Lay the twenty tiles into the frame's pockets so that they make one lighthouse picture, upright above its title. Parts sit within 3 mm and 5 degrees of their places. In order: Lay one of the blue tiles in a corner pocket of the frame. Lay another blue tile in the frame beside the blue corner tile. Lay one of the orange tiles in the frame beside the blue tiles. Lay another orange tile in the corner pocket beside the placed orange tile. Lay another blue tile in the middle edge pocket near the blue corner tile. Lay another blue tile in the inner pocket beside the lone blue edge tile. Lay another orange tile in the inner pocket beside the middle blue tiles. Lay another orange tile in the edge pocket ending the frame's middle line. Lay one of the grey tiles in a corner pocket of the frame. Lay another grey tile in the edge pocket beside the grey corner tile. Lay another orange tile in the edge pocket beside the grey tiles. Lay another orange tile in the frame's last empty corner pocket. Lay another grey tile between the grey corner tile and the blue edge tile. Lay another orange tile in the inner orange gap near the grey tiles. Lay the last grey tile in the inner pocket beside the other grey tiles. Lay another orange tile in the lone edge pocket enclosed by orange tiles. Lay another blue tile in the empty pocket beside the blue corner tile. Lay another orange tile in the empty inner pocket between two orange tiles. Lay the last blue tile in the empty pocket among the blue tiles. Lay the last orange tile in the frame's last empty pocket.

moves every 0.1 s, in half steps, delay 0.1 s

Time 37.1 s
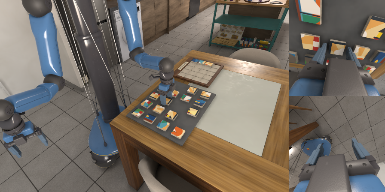C540 R371655358500600500413500451094e377622434 L521671441500600500444500417066e480628508

L500502500
hold
hold
L500498500500498500470
hold
L500500500
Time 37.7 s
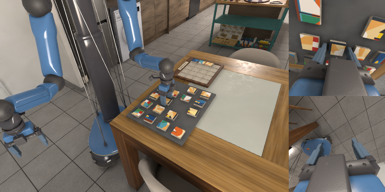C540 R371655358500600500413500451094e377622434 L521672441500600500444500417066e480628508

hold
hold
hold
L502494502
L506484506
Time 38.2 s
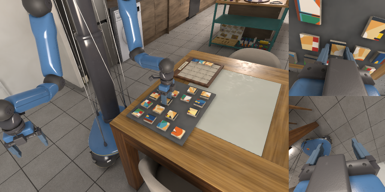C540 R371655358500600500413500451094e377622434 L521672441500600500444500417049e480628508

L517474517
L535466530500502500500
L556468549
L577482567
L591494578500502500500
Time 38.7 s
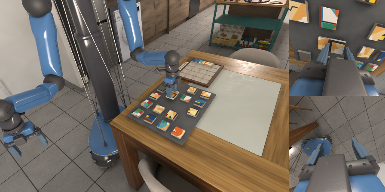C540 R371655358500600500413500451094e377622434 L531664450500600500444500417050e482627509

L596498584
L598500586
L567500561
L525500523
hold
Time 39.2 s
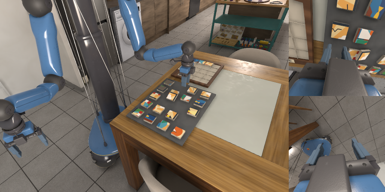C540 R371655358500600500413500451094e377622434 L553664469499600499443499418036e488627511

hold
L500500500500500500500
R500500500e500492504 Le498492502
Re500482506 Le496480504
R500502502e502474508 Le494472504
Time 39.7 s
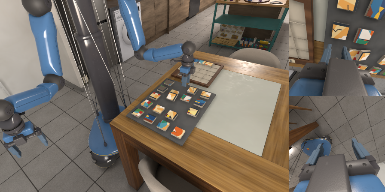C540 R371655358500600500413500451094e377621434 L553664469499600499443499418036e488626511

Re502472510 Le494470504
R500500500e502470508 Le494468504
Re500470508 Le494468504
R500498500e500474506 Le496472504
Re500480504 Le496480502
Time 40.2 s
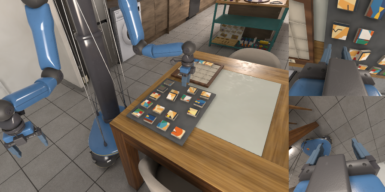C540 R371655358500600500413500451094e377613436 L553664469499600499443499418036e487618511

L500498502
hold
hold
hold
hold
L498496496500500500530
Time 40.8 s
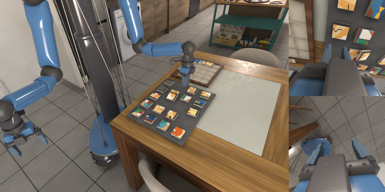C540 R371655358500600500413500451094e377611437 L553664469500600499443499418036e486615512

L492494492502500498500
L481490481508500494500
L465490468512500493500
L448492452514502491500
L437496439519502489500
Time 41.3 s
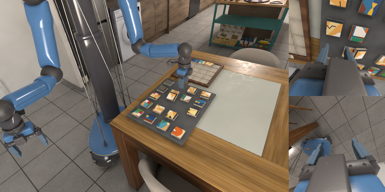C540 R371655358500600500413500451094e377611437 L547662463504600506443508418059e485615511

L433496435521500487500
L433496437519500487500
L444498447514502491500
L460498462512502495500
L475500479508500496500
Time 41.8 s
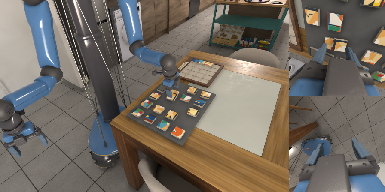C540 R371655358500600500413500451094e377611437 L530661447516596523444528422066e483615504

L488500489
hold
hold
hold
hold
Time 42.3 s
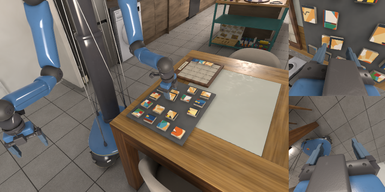C540 R371655358500600500413500451094e377611437 L528661445517595526444531423066e483614501

hold
L502508504502500500500
L506516510504498500500
L507524512
L506528510
L504526508
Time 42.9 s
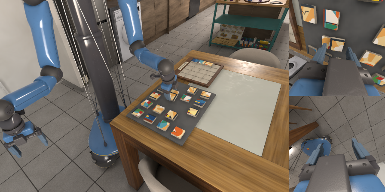C540 R371655358500600500413500451094e377611437 L529665447516595528445532423066e483614502

L504520506
L502512504
L502504502
hold
L500500498
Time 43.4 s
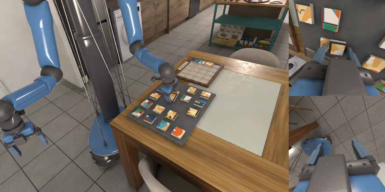C540 R371655358500600500413500451094e377611437 L530670448516595528445532423066e483614503

hold
L500500500
L500500500500500500470
hold
L500498500
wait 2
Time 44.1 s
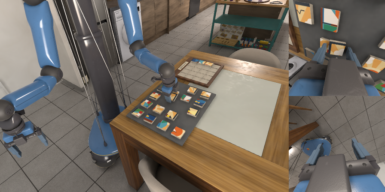C540 R371655358500600500413500451094e377611437 L530670448516595528445532423066e483614502

hold
hold
hold
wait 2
L500492502
L500482502
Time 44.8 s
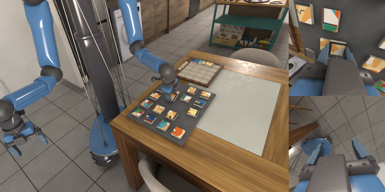C540 R371655358500600500413500451094e377611437 L530670448516595528445532423049e483614502

L504482504
L510486508500500500500
L523484521498500500500
L540484536496500502500
L562488555494502504500
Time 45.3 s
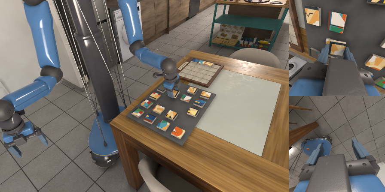C540 R371655358500600500413500451094e377611437 L534665452516595526445531423049e483615504

L577494567494502504500
L585498576494500504500
L589500580494500504500
L591500580494502504500
L593498578494502504500
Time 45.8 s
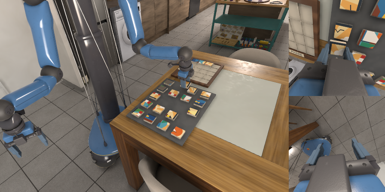C540 R371655358500600500413500451094e377611437 L556664471511597519443522421049e486615509

L593498578492500504500
L591500580492500504500
L591500580494502504500
L591500578494502504500
L591498580492502504500
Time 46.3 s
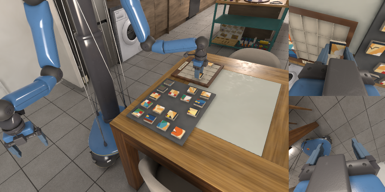C540 R371655358500600500413500451094e377611437 L581664493507599512441514420049e499612511

L591498580492502504500
L593498578494500504500
L591498578494500504500
L587502576494502504500
L579504568494502504500
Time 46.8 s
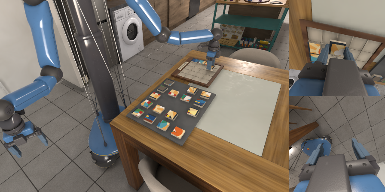C540 R371655358500600500413500451094e377611437 L606665516502600504440505420049e523602516

L566506555494500502500
L550510542496500502500
L531508525498500502500
L515504513
L506504504
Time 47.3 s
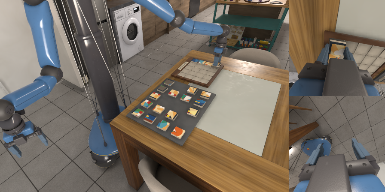C540 R371655358500600500413500451094e377611437 L620667528499600500439500420049e544582523

hold
hold
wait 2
R500498500 L500498500
Le494512500
R500498500e500514498 Le488530499
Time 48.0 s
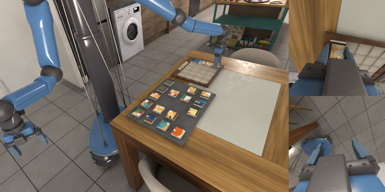C540 R371655358500600500413500451094e377611437 L621668528500600500439500420049e546580524

Re500522496 L498498500e484544499
Re500528494 Le484548499
Re498530492 Le488548499
Re498530490 Le492544500
R500500500e498526492 L500500500e494538500
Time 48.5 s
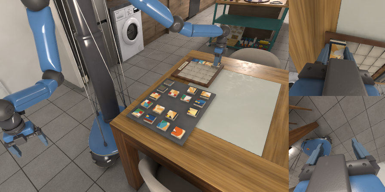C540 R371655358500600500413500451094e377617435 L621667528500600500439500420049e543591523

Re498520494 Le496528500
R498502500 L500500500
hold
R500500500
hold
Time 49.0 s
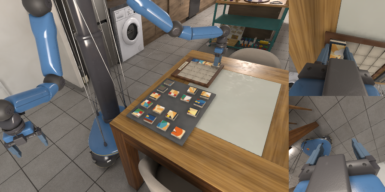C540 R371655358500600500413500451094e377622434 L621668528500600500439500420049e542597523

hold
L500506502
L500514502498500498500
L500514502
L498514500
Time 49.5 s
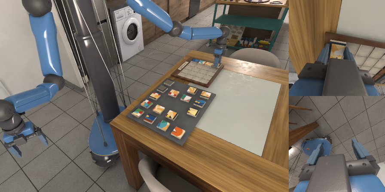C540 R371655358500600500413500451094e377622434 L621670528500600500439500420049e542597524

L500510500
L500506500
hold
hold
L500504500
L500506500
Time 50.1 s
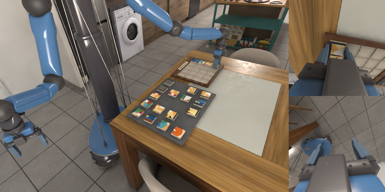C540 R371655358500600500413500451094e377622434 L621671528500600500439500420049e542597524

hold
hold
L500496500
L500486500
L500480500
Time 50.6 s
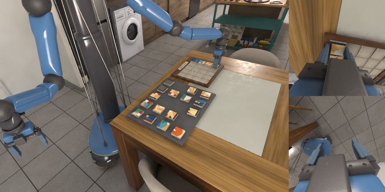C540 R371655358500600500413500451094e377622434 L620671528500600500439500421049e542597524

L500482500
L498488500
L500494500
hold
hold
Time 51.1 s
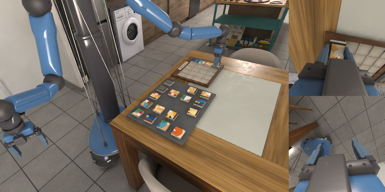C540 R371655358500600500413500451094e377622434 L620668528500600499439500420049e541598524

L500498500
hold
hold
hold
L500506502
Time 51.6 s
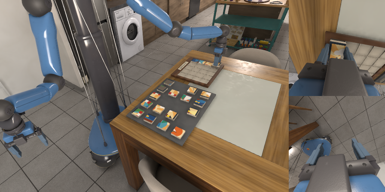C540 R371655358500600500413500451094e377622434 L621668528500600499439500420049e541598524

L500514502
L500514502
L498512500
L500510500
L500506500
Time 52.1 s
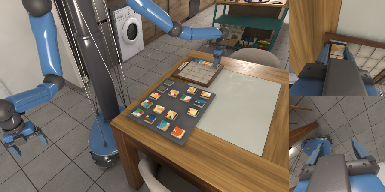C540 R371655358500600500413500451094e377622434 L620671528500600499439500420049e542597524

L500502500
hold
hold
L498504500
L498506500
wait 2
L498496500
L498486500
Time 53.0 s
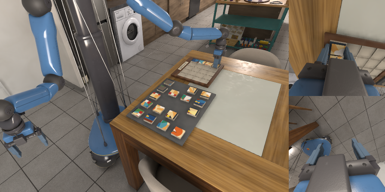C540 R371655358500600500413500451094e377622434 L620671528500600500439500421049e542597524

L500480500
L502480500
L500488500
L500494500
hold
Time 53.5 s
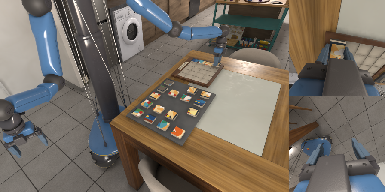C540 R371655358500600500413500451094e377622434 L620668528500600499439500420049e541598524

hold
hold
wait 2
L500506500502500502500
L500514500504500504500
L500514500
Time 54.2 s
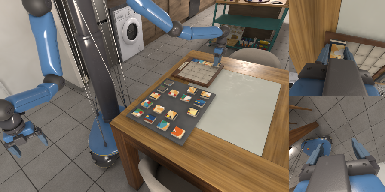C540 R371655358500600500413500451094e377622434 L620669528499600500439500420049e542597524

L500514500
L500510502
L502510504
hold
hold
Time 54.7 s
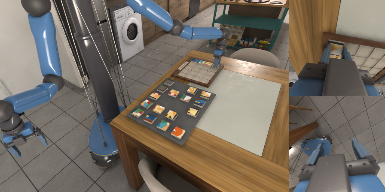C540 R370656358500600500413500451094e377622434 L620671528499600501439500421037e543595523

hold
L502504502
hold
hold
hold
